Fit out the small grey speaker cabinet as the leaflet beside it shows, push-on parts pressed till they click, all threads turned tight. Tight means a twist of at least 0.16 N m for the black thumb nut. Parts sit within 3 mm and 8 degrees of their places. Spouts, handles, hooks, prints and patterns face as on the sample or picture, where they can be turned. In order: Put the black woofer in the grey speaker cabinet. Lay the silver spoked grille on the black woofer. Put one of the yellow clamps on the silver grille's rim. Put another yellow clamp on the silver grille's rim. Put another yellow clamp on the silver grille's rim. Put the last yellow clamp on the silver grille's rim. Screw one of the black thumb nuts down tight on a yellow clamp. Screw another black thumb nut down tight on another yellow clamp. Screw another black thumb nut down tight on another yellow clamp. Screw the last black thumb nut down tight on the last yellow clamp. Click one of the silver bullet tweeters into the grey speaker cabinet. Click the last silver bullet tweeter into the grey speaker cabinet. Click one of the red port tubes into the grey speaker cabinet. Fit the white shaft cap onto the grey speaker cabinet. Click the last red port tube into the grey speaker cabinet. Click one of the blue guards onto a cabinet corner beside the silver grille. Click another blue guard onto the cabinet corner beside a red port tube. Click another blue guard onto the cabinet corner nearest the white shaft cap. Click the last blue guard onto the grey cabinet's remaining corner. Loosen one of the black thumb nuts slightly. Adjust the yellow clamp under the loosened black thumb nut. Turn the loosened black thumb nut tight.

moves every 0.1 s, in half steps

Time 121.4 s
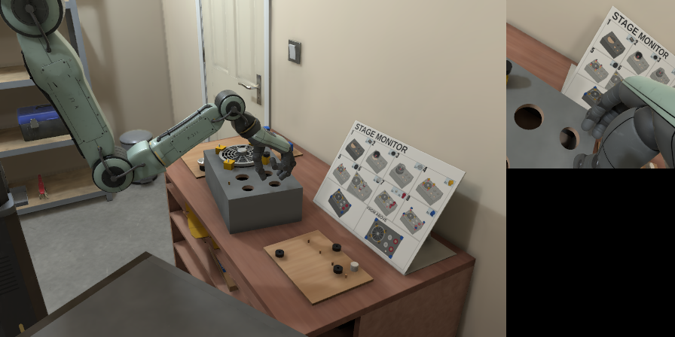C526 R510644533500600500596500527034t519530649i531582650m508583650r487548580e407619499

R506528410498464499500
R507530413498464499500
R507532413500464500500
R505534412500464500500
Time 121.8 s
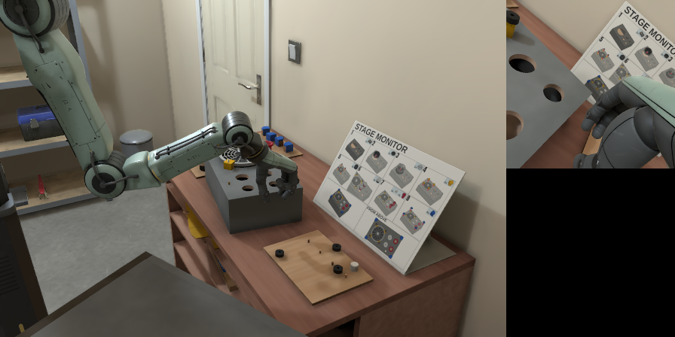C526 R512651514500600501585500552034t519530649i531582650m508583650r487548580e406619492

R506538410500464500500
R508544411498464499500
R506550414498466499500
R504560425499470502500
